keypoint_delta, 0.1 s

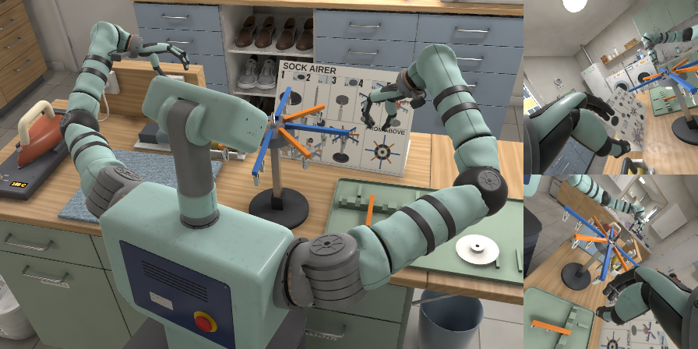R 224 678 981, -5 100 0, -83 -4 56, 20, tips 13 23 105, 20 55 105, 6 55 105. L -282 664 1266, 49 84 -23, -87 43 -25, 48, tips 13 -9 104, 18 -70 105, 3 -70 105. Base. Camera 1879, -4 64 77, 100 7 0

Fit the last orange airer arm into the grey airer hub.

R519558506507499501502500494t500500500i500500500 L500500500496502499503498502t500500500i500500500m500500500
